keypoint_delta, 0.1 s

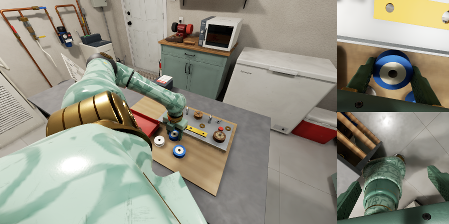R 368 412 -94, 0 100 0, 44 0 -90, 110. L 31 550 428, 1 100 -1, 81 -1 -58, 57. Base. Head 64 42. Camera 575, 0 68 74, 100 0 0

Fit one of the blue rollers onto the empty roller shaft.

R500500500 L501467503480501495517501507
